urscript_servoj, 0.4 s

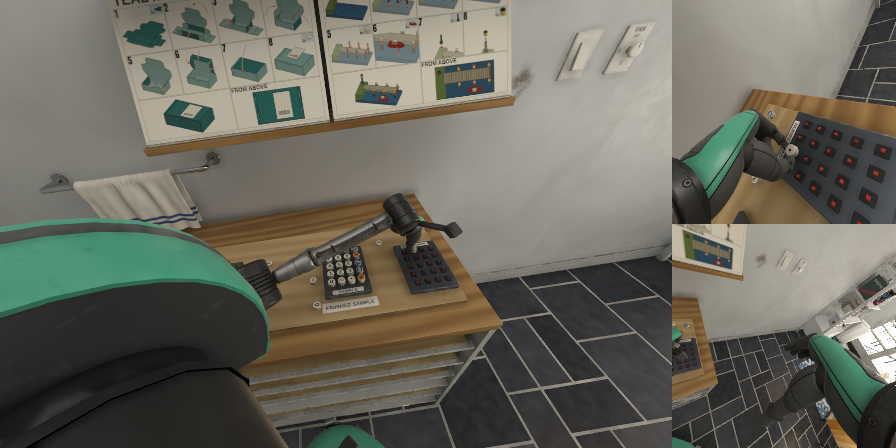R joints 130 29 -71 89 -96 106 -122, 482 -72 1281, 0 0 -100, 100 0 0, 96, tips 15 -12 123, 21 106 124, 4 106 125, -13 107 122, -28 104 102. L joints 32 34 -27 101 16 -77 42, 573 245 795, 1 1 -100, -97 -23 -1, 4, tips 15 -33 124, 16 -59 126, 7 -44 63, -10 -43 56, -22 -42 51. Torso joints 225. Base. Head 43 34. Camera 129 60 1284, 51 56 -65, 67 -73 -10
servoj([2.2608, 0.5108, -1.2326, 1.5516, -1.6711, 1.8546, -2.1301]) # right
rq_move(0) # right
set_thumb([0.015, -0.012, 0.123]) # right
set_index([0.021, 0.106, 0.124]) # right
set_middle([0.004, 0.106, 0.125]) # right
set_ring([-0.013, 0.107, 0.122]) # right
set_little([-0.028, 0.104, 0.102]) # right
servoj([0.5612, 0.6012, -0.4767, 1.7613, 0.2830, -1.3506, 0.7359]) # left
rq_move(245) # left
set_thumb([0.015, -0.033, 0.124]) # left
set_index([0.016, -0.059, 0.126]) # left
set_middle([0.007, -0.044, 0.063]) # left
set_ring([-0.010, -0.043, 0.056]) # left
set_little([-0.022, -0.042, 0.051]) # left
set_torso([0.225])
set_base([0.000, 0.000, 0.0000])
set_head([0.7498, 0.6008])

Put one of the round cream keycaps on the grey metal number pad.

servoj([0.5595, 0.6001, -0.4709, 1.7621, 0.2939, -1.3477, 0.7360]) # left
rq_move(242) # left
set_thumb([0.015, -0.031, 0.124]) # left
set_middle([0.007, -0.044, 0.064]) # left
set_little([-0.022, -0.042, 0.050]) # left
